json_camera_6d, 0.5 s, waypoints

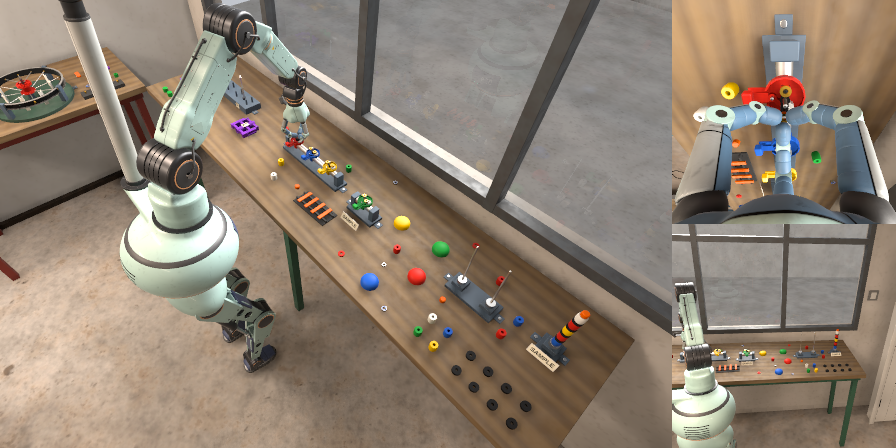R -144 -336 1499, 0 64 77, 99 -13 11, 7, tips 0 -11 132, 10 5 132, -11 5 132. Base. Camera 1021, 0 -64 -76
{"arm": {"position": [-0.144, -0.336, 1.499], "rotation": [-0.169, -0.760, 0.628, 0.986, -0.132, 0.106], "gripper": 0.007, "thumb": [0.000, -0.011, 0.132], "index": [0.010, 0.005, 0.132], "middle": [-0.011, 0.005, 0.132]}, "base": [0.000, 0.000, 0.000]}

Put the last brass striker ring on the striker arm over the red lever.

{"arm": {"position": [-0.144, -0.328, 1.508], "rotation": [-0.169, -0.760, 0.627, 0.986, -0.132, 0.106], "gripper": 0.003, "thumb": [0.000, -0.010, 0.131], "index": [0.008, 0.004, 0.130], "middle": [-0.009, 0.004, 0.131]}, "base": [0.000, 0.000, 0.000]}
